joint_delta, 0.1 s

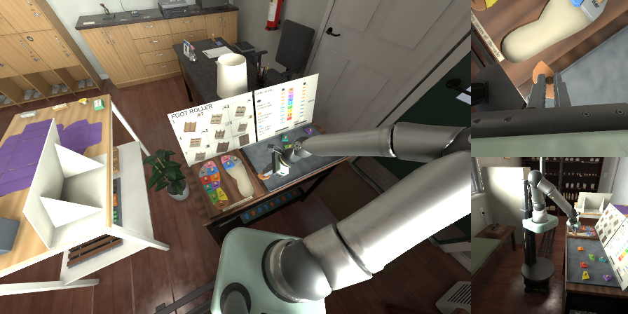R joints 57 46 64 133 -26 28 -71, 398 86 96, -3 47 -88, 100 7 0, 11. Torso joints 491. Base. Head 10 54. Camera 5 162 733, 58 10 -81, 17 -99 0

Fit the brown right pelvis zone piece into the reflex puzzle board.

R456489515546489481502489 B500500500
